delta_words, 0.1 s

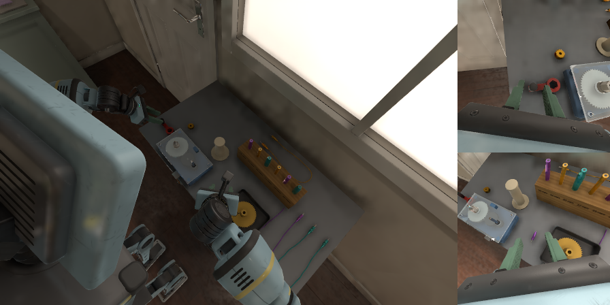R -13 643 187, 9 81 58, 99 0 -16, 45. L -291 738 530, 56 80 21, 36 0 -93, 37. Base. Camera 1574, 1 90 44, 100 -2 0

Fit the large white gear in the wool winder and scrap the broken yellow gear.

R right 0 L right 7 down 20 away 2
